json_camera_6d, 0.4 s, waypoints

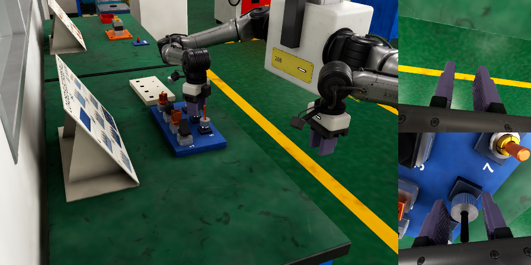R -9 -82 1246, 0 86 50, 51 -43 74, 44. L 303 33 894, 0 86 51, -35 -48 80, 27. Base. Camera 630, 0 -86 -51
{"right": {"position": [-0.009, -0.082, 1.246], "rotation": [-0.858, -0.257, 0.444, 0.513, -0.434, 0.740], "gripper": 0.044}, "left": {"position": [0.303, 0.033, 0.894], "rotation": [-0.935, 0.180, -0.304, -0.354, -0.477, 0.805], "gripper": 0.027}, "base": [0.000, 0.000, 0.000]}

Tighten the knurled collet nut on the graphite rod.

{"right": {"position": [-0.009, -0.082, 1.246], "rotation": [-0.909, 0.216, -0.357, -0.418, -0.459, 0.784], "gripper": 0.044}, "left": {"position": [0.303, 0.033, 0.894], "rotation": [-0.935, 0.180, -0.304, -0.354, -0.477, 0.805], "gripper": 0.027}, "base": [0.000, 0.000, 0.000]}
